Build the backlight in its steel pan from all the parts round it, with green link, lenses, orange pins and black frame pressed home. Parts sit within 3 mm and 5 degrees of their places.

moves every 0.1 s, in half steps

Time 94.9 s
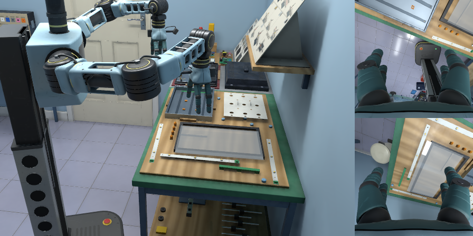C528 R520624514500600500478500598112t519434631i519566631m481566631r481434631e476579452 L480616619500600500522500402112t519566631i519434631m481434631r481566631e415574658

R498498500 L498498500
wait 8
R495504495 Lt500499500i500501500m500501500r500499500
R480526481 L496500499t500488500i500512500m500512500r500488500
R461552463 L497502497
R443578444 Lt500489500i500511500m500511500r500489500
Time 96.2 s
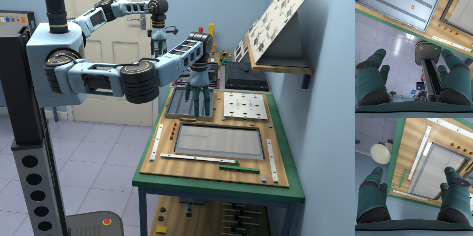C528 R517628511500600500478500598112t519434631i519566631m481566631r481434631e474581448 L480617620500600500522500402099t519557632i519442632m481442632r481558632e415574658

R431596431 L498500498t500489500i500511500m500511500r500489500
R423606423 Lt500489498i500511500m500511500r500489500
R421610423 Lt500489494i500511496m500511496r500489496
R421610423 Lt500487486i500511490m500511490r500489490
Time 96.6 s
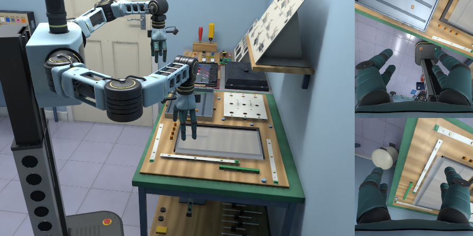C528 R506645499500600500478500598112t519434631i519566631m481566631r481434631e464588434 L480617619500600500522500403073t519544629i519454631m481454631r481546631e415574658

R420608425 Lt500484483i500514484m500514484r500485484
R427598432 Lt500487486i500515484m500515484r500485484
R437582443 Lt500490490i500512487m500512487r500488487
R459554462 Lt500492495i500509491m500509491r500491491
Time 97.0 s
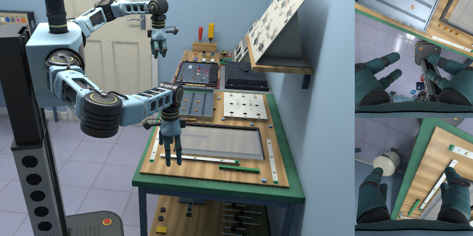C528 R494662487500600500478500598112t519434631i519566631m481566631r481434631e453592424 L480617619500600500522500403040t519527612i519471615m481471615r481529615e415574658

Lt500491497i500508494m500508494r500492494
R493508494 Lt500497499i500508497m500508497r500492497
Lt500499499i500502499m500502499r500498499
Lt500492496i500508495m500508495r500492495
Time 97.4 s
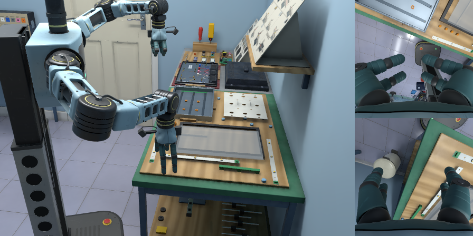C528 R491666485500600500478500598112t519434631i519566631m481566631r481434631e450593423 L480617619500600500522500403026t519521609i519479609m481479609r481521609e415574658

Lt500497500i500504500m500504500r500496500
Lt500494497i500511494m500511494r500489494
L496498499t500502502i500501502m500501502r500500502
R498498502 L494498499
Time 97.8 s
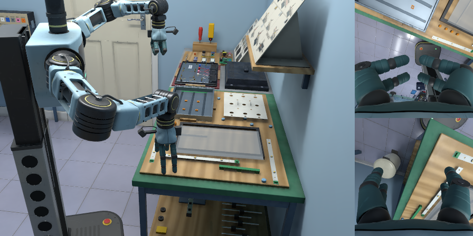C528 R491666485500600500478500598112t519434631i519566631m481566631r481434631e450593423 L480617619500600500522500402013t519515607i519486606m481486606r481514606e415574658

Lt500502502
hold
R498498500
Li500499500m500499500
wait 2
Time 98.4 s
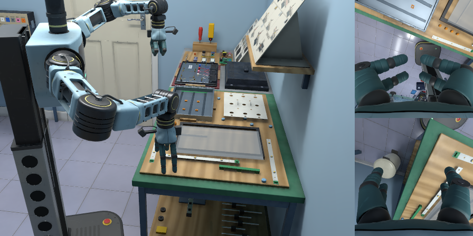C528 R491665485500600500478500598112t519434631i519566631m481566631r481434631e450593423 L479617619500600500522500402019t519518609i519483609m481483609r481518609e415574658

B501499496
B505496484
B510491467
B514487450
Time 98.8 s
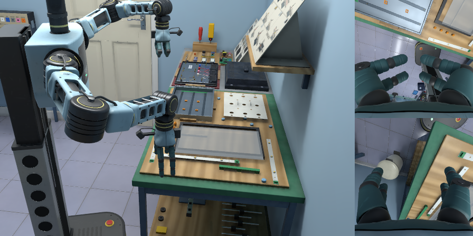C528 R490665478500600500484500599112t519434631i519566631m481566631r481434631e447593419 L487617612500600499516499401019t519518609i519482609m481482609r481518609e423574656

B517484438
B519482431
B520481431
B519482435
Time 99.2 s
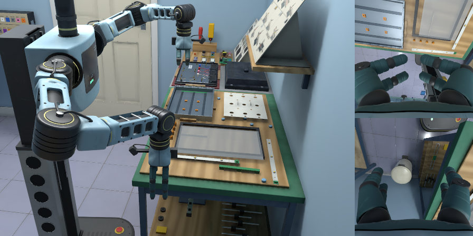C528 R487666451500600500503500600112t519434631i519566631m481566631r481434631e433593404 L510617584500600500497500400019t519518609i519482609m481482609r481518609e453574641

B516485445
B511489458
B506494475
hold
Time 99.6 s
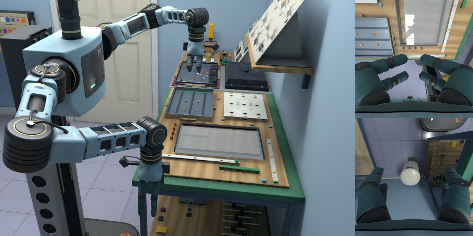C528 R482666437500600501514499599112t519434631i519566631m481566631r481434631e422593395 L519617567500600500486500401019t519518609i519482609m481482609r481518609e472574628

hold
hold
hold
hold
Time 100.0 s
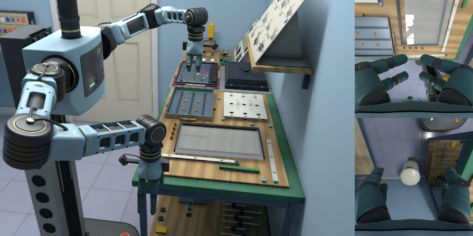C528 R482665439500600500514500599112t519434631i519566631m481566631r481434631e422593395 L518617568500600500486500401019t519518609i519482609m481482609r481518609e472574628

R498500498
hold
hold
hold
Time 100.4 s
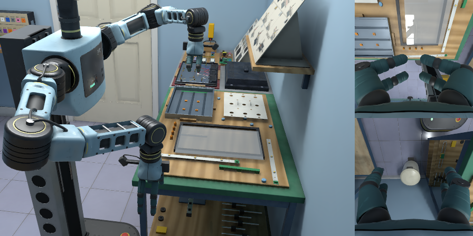C528 R482665438500600500514500599112t519434631i519566631m481566631r481434631e422593395 L518617568500600500486500401019t519518609i519482609m481482609r481518609e472574628

hold
hold
L479530491500520500500
L461562483500542500500
L441596472500564500500
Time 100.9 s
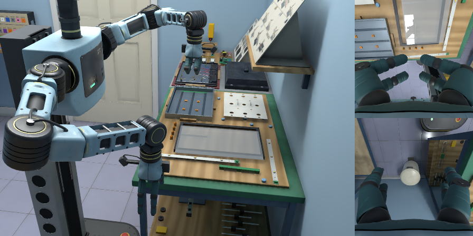C528 R482665438500600500514500599112t519434631i519566631m481566631r481434631e422593395 L516621567500600500477500403019t519518609i519482609m481482609r481518609e472575628

L429614468500578500500
L422624462500584500500
L420628462498588500500e507536497
L418628461498588502500
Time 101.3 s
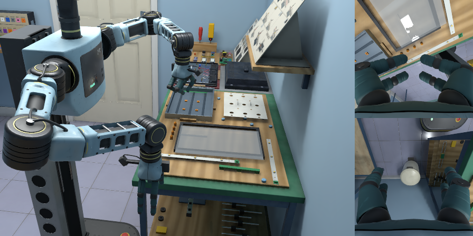C528 R482665438500600500514500599112t519434631i519566631m481566631r481434631e422593395 L505641561500600501436501423019t519518609i519482609m481482609r481518609e472582629

L418630461498588502500
L418630463498588502500
L420628462498588500500
L422628464498586500500
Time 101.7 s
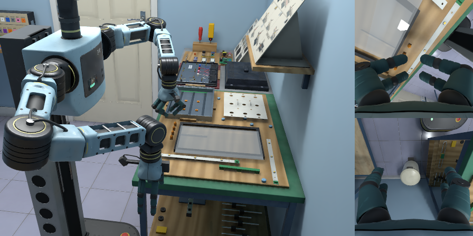C528 R482665438500600500514500599112t519434631i519566631m481566631r481434631e422593395 L491663554500600500406500465019t519518609i519482609m481482609r481518609e476589626

L426626465498580500500e535550453
L441614472498564500500
L459596481498544500500
L477562491498524500500
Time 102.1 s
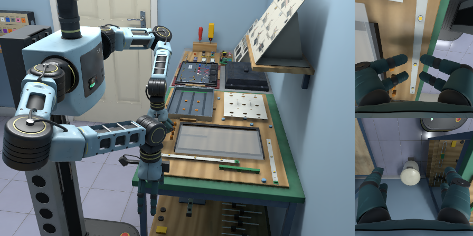C528 R482665438500600500514500599112t519434631i519566631m481566631r481434631e422593395 L481683549500600500400500505019t519518609i519482609m481482609r481518609e481597618

hold
L496508501
L498500502500500500500
hold
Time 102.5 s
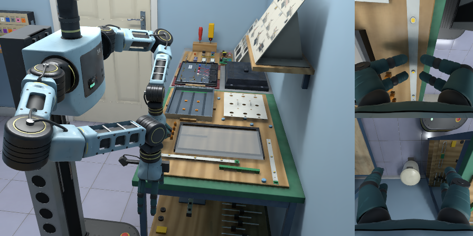C528 R482665438500600500514500599112t519434631i519566631m481566631r481434631e422593395 L480687548500600500400500510019t519518609i519482609m481482609r481518609e482599617

hold
L500512500
L500524500500498500500
L500536500
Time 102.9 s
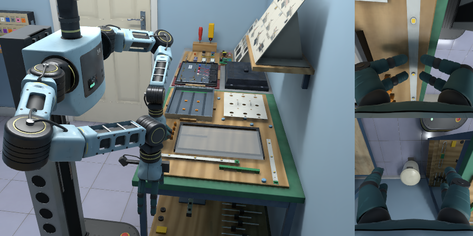C528 R482665438500600500514500599112t519434631i519566631m481566631r481434631e422593395 L480689548500600500400500509019t519518609i519482609m481482609r481518609e482600617

L500534502
L500524502
hold
hold
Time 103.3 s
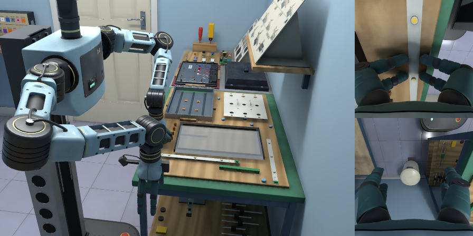C528 R482665438500600500514500599112t519434631i519566631m481566631r481434631e422593395 L480693548500600500400500509019t519517609i519482609m481482609r481518609e482602616

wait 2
L500506500t500495501i500504501m500504501r500495501
L500508500
Li500504501m500504501
Lt500500501i500500501m500500501r500500501
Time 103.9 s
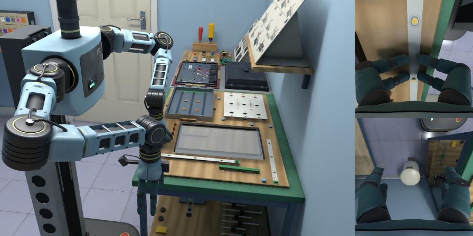C528 R482665438500600500514500599112t519434631i519566631m481566631r481434631e422593395 L480693548500600500400500509010t519512609i519486608m481486608r481513608e482602615

Lt500499499i500503499m500503499r500498499
Lt500497498i500505497m500505497r500495497
Lt500496498i500506497m500506497r500494497
L497504503
L497498503
L499486504
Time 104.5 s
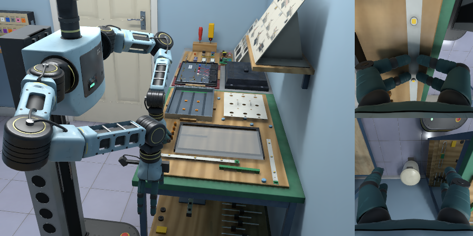C528 R482665438500600500514500599112t519434631i519566631m481566631r481434631e422593395 L480693548500600500400500509008t519512608i519487608m481488608r481512608e482602615

L501460506500496500500
L506434512500490498500
L517428535500468498500
L534438561500446498500
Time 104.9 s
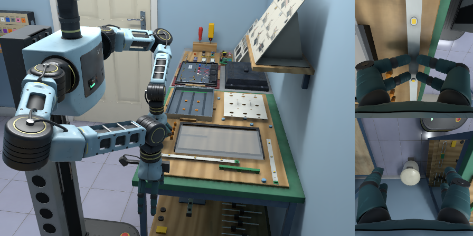C528 R482665438500600500514500599112t519434631i519566631m481566631r481434631e422593395 L481685550500600500400500503008t519512608i519488608m481488608r481512608e480598619

L547460582498426498500
L555480592499418496500
L556494597499414496500
L556498597499414496500
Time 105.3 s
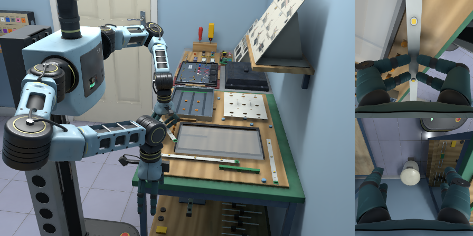C528 R482665438500600500514500599112t519434631i519566631m481566631r481434631e422593395 L490680564502600499409502459008t519512608i519488608m481488608r481512608e469595632

L556500597499414496500
L556498597497414495500
L556500597497414495500
L556500597497414495500
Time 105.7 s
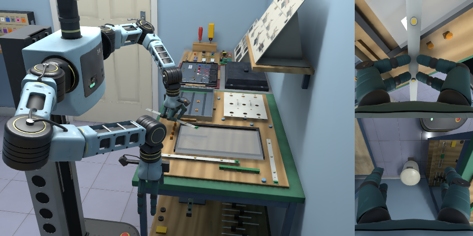C528 R482665438500600500514500599112t519434631i519566631m481566631r481434631e422593395 L500680580504600499440502420008t519512608i519488608m481488608r481512608e459594639

L556500597497414497500
L555498594495414497500
L557498595495414495500
L557498595495414495500
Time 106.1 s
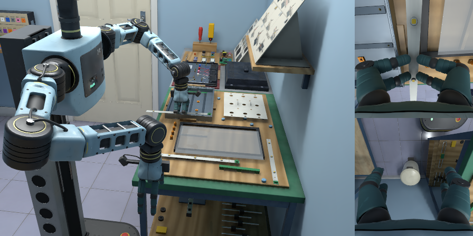C528 R482665438500600500514500599112t519434631i519566631m481566631r481434631e422593395 L509680597506600499487500401008t519512608i519487608m481488608r481512608e453593642

L557498595495414495500
L554498596493414496500
L555498594493414496500e506496499
L557498595493414496500e511494496
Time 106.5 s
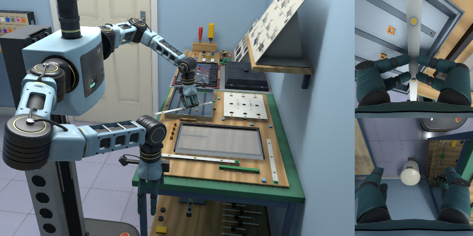C528 R482665439500600500514500599112t519434631i519566631m481566631r481434631e422593395 L519680613509600498537495407008t519512608i519487608m481488608r481512608e451593643

L557498595493414496500
L557498595491414496500
L557498595491414496500
L557500595491414496500
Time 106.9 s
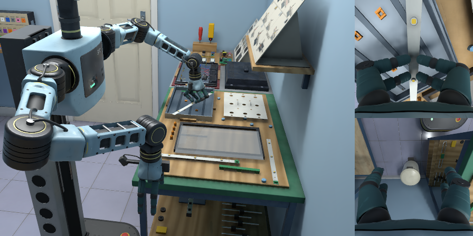C528 R482665439500600500514500599112t519434631i519566631m481566631r481434631e422593395 L529680629511599497577490437008t519512608i519487608m481488608r481512608e454593642

L554504590491416496500
L551514585493422496500
L537534564494442499500
L524550540496464499500
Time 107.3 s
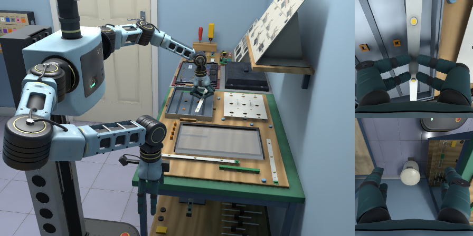C528 R482665439500600500514500599112t519434631i519566631m481566631r481434631e422593395 L538682644513599497597486479008t519512608i519487608m481488608r481512608e461595638

L511544517498484498500
L503524505500494498500
hold
hold
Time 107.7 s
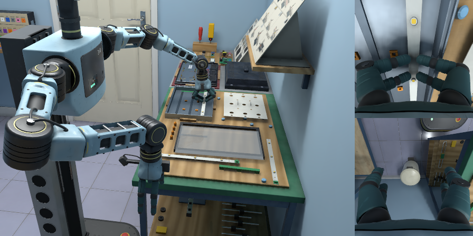C528 R482665439500600500514500599112t519434631i519566631m481566631r481434631e422593395 L540687646514599498598486486008t519512608i519487608m481488608r481512608e464598635

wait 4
L498498498
hold
hold
L498504500502500500500
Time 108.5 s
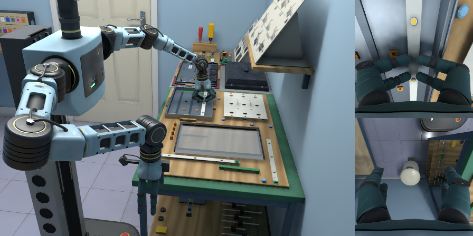C528 R482665439500600500514500599112t519434631i519566631m481566631r481434631e422593395 L540688646514599498598486486008t519512608i519487608m481488608r481512608e464598635

L496508501504498499500
L496512501
L496512501
L498510500
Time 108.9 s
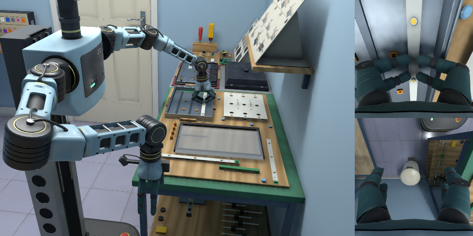C528 R482665439500600500514500599112t519434631i519566631m481566631r481434631e422593395 L539689646514599500598486487008t519512608i519487608m481488608r481512608e465599635

L498508500
L498508498
L498506498
L498504498
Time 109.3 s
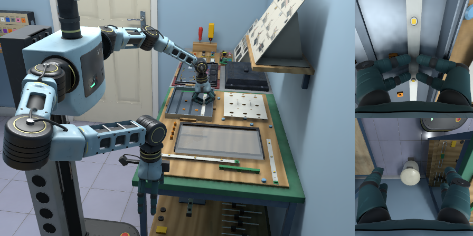C528 R482665439500600500514500599112t519434631i519566631m481566631r481434631e422593395 L539691646514599500598486487008t519512608i519488609m481488608r481512608e465600634

hold
hold
L498494498
L498490498
L500488500i500506496m500506496
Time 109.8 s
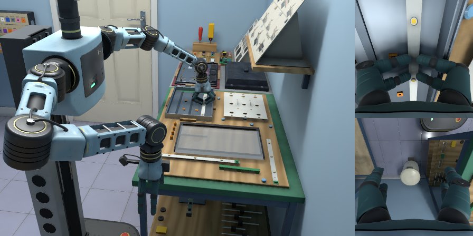C528 R482665439500600500514500599112t519434631i519566631m481566631r481434631e422593395 L539690646514599500598486487008t519512608i519488609m481488608r481512608e465599634

L500490502
L499496504
L498502502
L498508502
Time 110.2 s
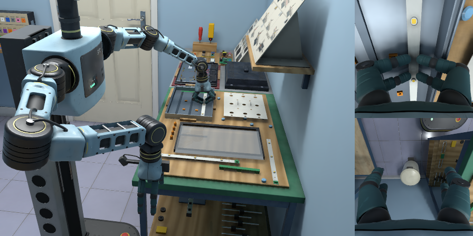C528 R482665439500600500514500599112t519434631i519566631m481566631r481434631e422593395 L540690646514599500598486487008t519512609i519488609m481488608r481512608e465599634

L498508500
hold
hold
hold
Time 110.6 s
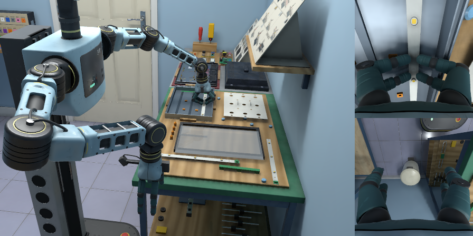C528 R482665438500600500514500599112t519434631i519566631m481566631r481434631e422593395 L539691646514599500598486487008t519512609i519488608m481488608r481512608e465600634

L498502502
hold
hold
L498494500
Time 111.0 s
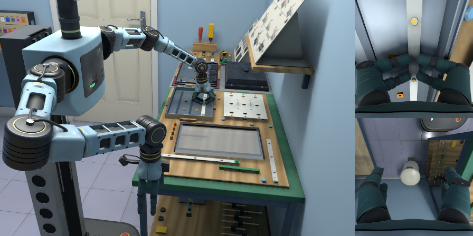C528 R482665438500600500514500599112t519434631i519566631m481566631r481434631e422593395 L539691647514599500598486487008t519512609i519488608m481488608r481512608e465600634

L498488500
hold
L498490502
L498498502
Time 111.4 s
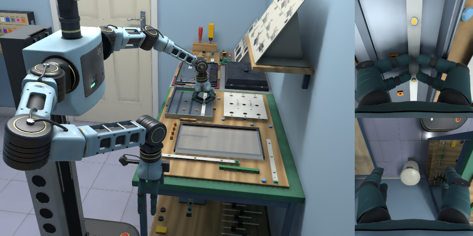C528 R482665439500600500514500599112t519434631i519566631m481566631r481434631e422593395 L539690647514599500598486487008t519512609i519488608m481488608r481512609e465599635

L498502502
L498506500i500505496m500505497
L498508500
hold
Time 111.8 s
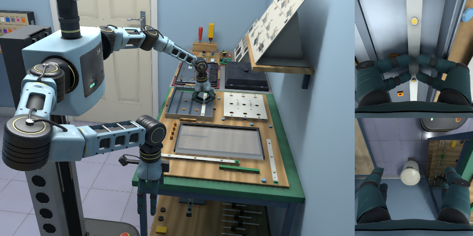C528 R482665438500600500514500599112t519434631i519566631m481566631r481434631e422593395 L539690647515599500598485487008t519512609i519488608m481488607r481512608e465600634

hold
hold
L498502500t500496497i500505497m500504499
L498496500
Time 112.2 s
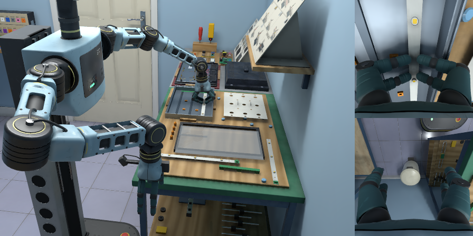C528 R482665438500600500514500599112t519434631i519566631m481566631r481434631e422593395 L539690647515599500598485487008t519512609i519488608m481488607r481512608e465600634

L498494498
L499496496
L497498495
L497502497
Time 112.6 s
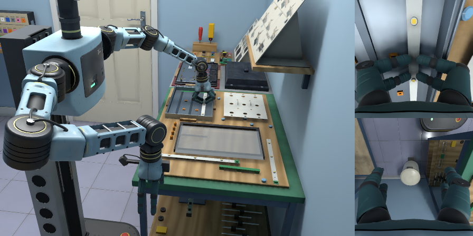C528 R482665439500600500514500599112t519434631i519566631m481566631r481434631e422593395 L539690646514599500598486487008t519512608i519488608m481488608r481512608e465599635

L498506500
L498508500
L498506500
hold
hold
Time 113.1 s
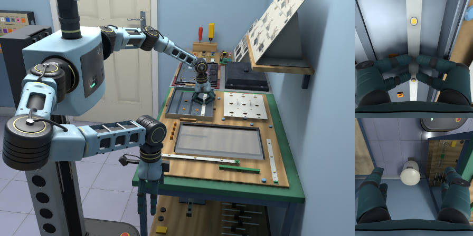C528 R482665438500600500514500599112t519434631i519566631m481566631r481434631e422593395 L539691647514599500598486487008t519512608i519488608m481488608r481512608e465600634

L498502498
L499502496500498500500
L501502496
L502502498500500500500
L500502502502502500500
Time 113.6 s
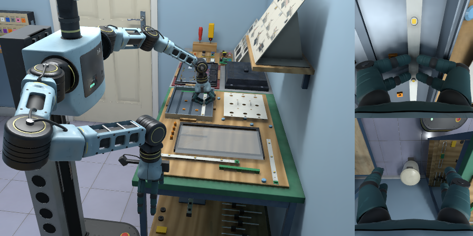C528 R482665439500600500514500599112t519434631i519566631m481566631r481434631e422593395 L540691646514599499598486487008t519512608i519488608m481488608r481512608e466600634

L497502503
L495502503
L494502501
hold
